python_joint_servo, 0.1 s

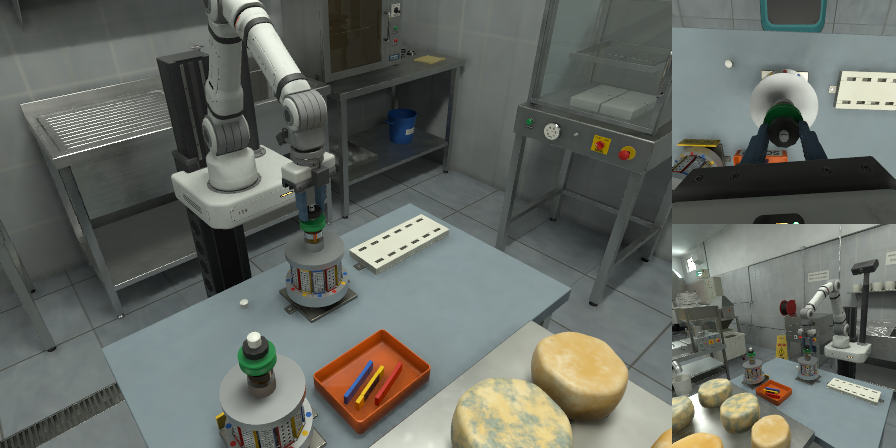R joints 7 18 105 0 57 168, 548 -62 244, 0 0 -100, -9 100 0, 39. Torso joints 540. Base. Camera 1273 -574 777, -66 52 -54, 64 77 -4
arm.servo_j([0.126, 0.320, 1.828, -0.003, 0.996, 2.929])
arm.gripper.move(0.039)
torso.move(0.540)
base.move(0.000, 0.000, 0.000)

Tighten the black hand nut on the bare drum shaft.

arm.servo_j([0.125, 0.323, 1.824, -0.003, 1.006, 2.781])
arm.gripper.move(0.049)
